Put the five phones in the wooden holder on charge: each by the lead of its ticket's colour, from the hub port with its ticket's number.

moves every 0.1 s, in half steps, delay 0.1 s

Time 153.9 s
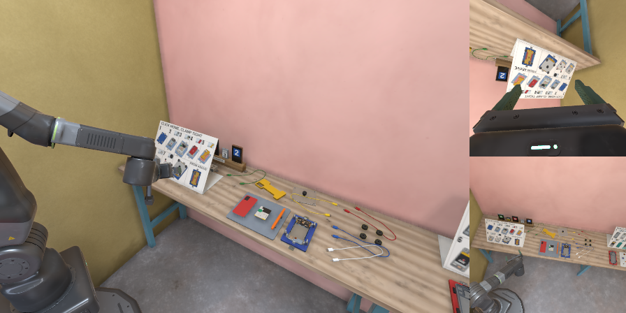C532 R436630428499557582401509493110e370533356

hold
R500496500
R500488500e500488500
R497476499e500474500
R497464499e500462500
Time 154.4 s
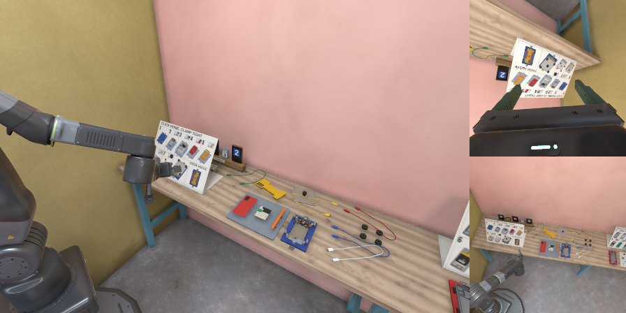C532 R436628428499557582401509493110e370532356

R500456500e497458499
R500448500e492458497
R500452500e495460498
R500458500e497460499
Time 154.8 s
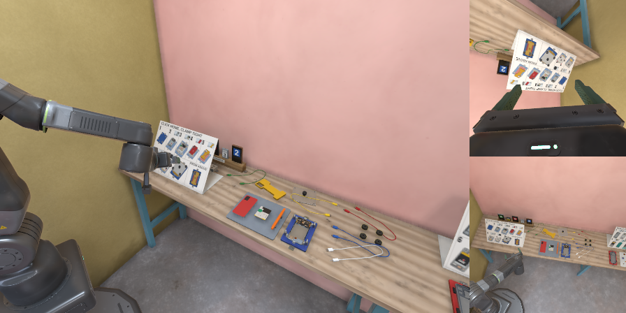C532 R436616428499557582401509493110e369521355

R500462500e503462501
R498460501e500460500
R498460501e500460500
R499462498e500460500
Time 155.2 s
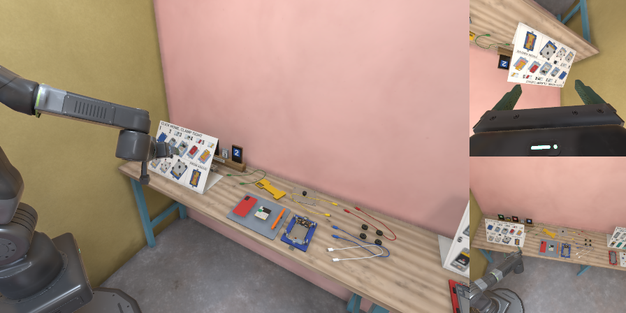C532 R436609428499557582401509493110e369514355

R499460498e500460500
R500458500e500460500
R498460501e500460500
R498462501e503460501
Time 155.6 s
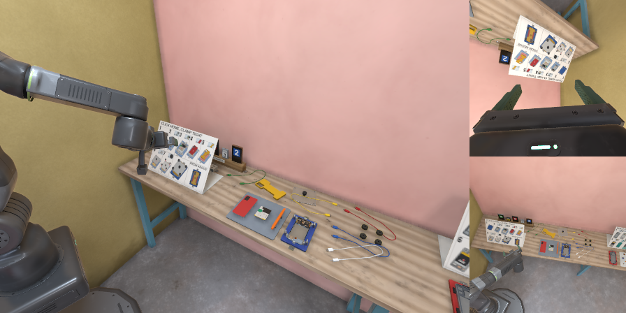C532 R436600428499557582401509493110e369506355

R500460500e503460501
R500458500e500460500
R499460498e500460500
R497462499e500460500
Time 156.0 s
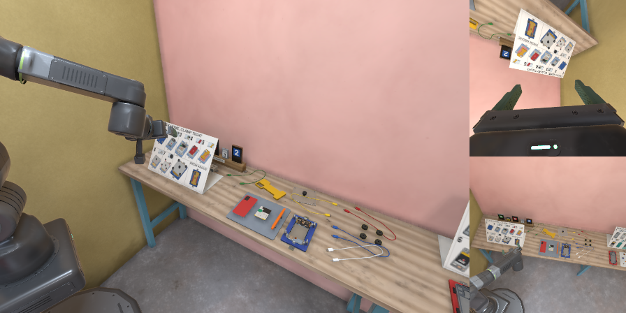C532 R436591428499557582401509493110e369497355

R498466501e505460502
R500476500e509466505
R500490500
hold
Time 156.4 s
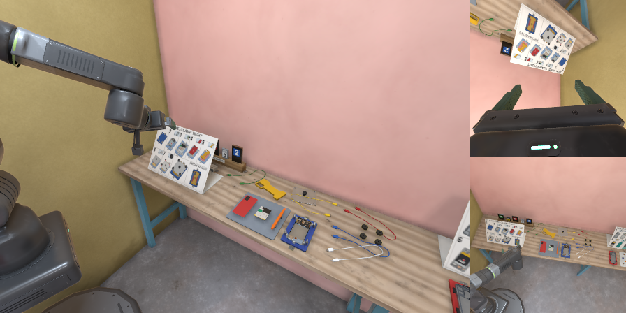C532 R436585428499557582401509493110e370488356

hold
hold
hold
B501499501
B507496504
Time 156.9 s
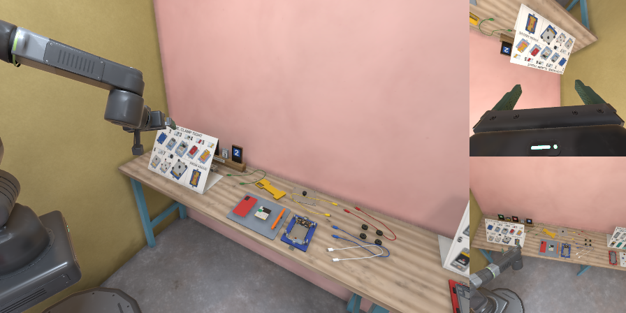C532 R436585428499557582401509493110e370488356

B515490509
B524484514
B532479519
B540474523
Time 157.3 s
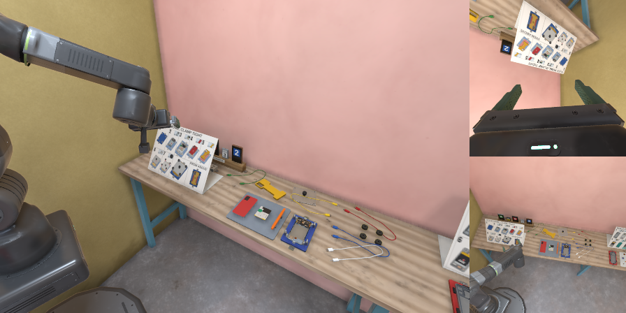C532 R440585431497557582401510490110e377488357

B546470526
B550468529
B553466531
B555465532
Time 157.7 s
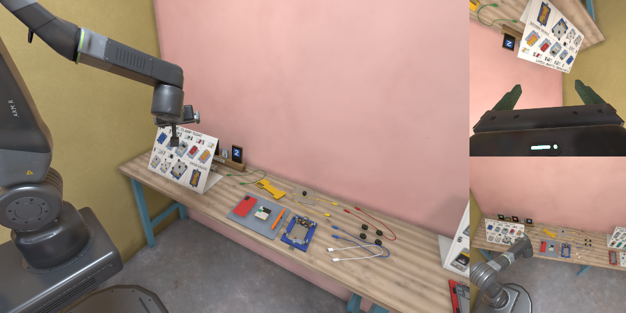C532 R456585442491557581402509482110e399488363

B556465533
B555466532
B552467530
B548469528
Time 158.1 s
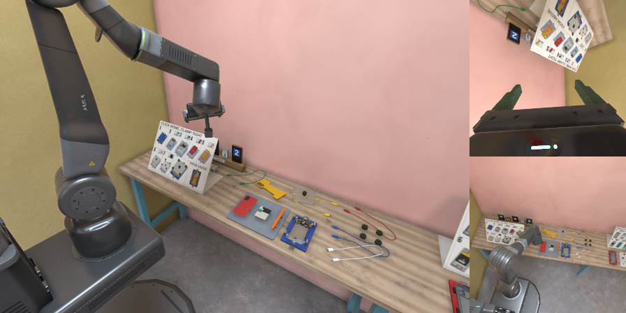C532 R476585459482557580405509471110e430488375

B543472525
B536477521
B528482517
B520487512
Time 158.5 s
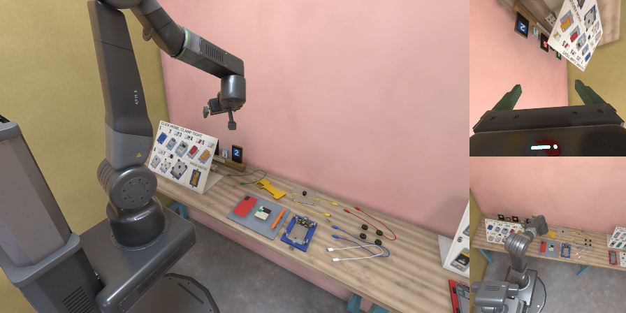C532 R488585471476557578407509465110e447488384

B512492507
hold
hold
hold
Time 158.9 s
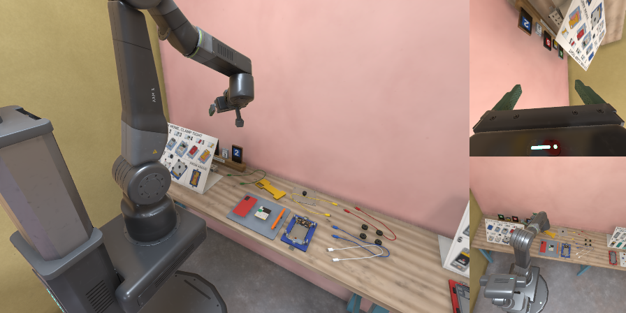C532 R491585474474557578408509463110e450488385

hold
hold
hold
hold
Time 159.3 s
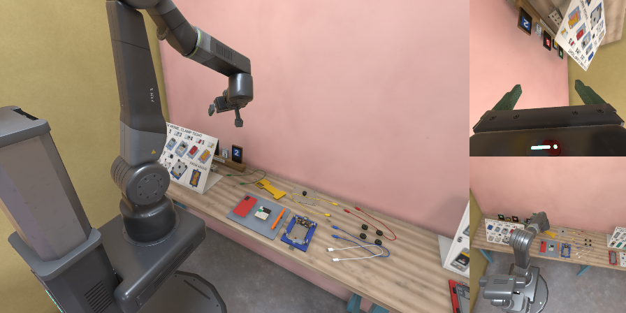C532 R491585474475557578408509463110e450488385

R490506507496496502460
R477512517493492505460
R462522532488484507460
R447532543482478510500
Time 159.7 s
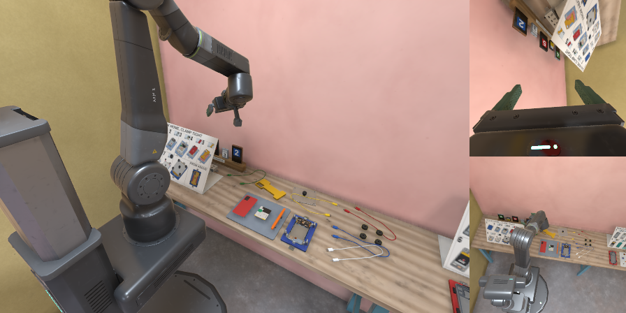C532 R486588478468560573410504456110e452489389

R437538551479474511500
R432540554478474514460
R432540555476474515473
R432540555475472513500
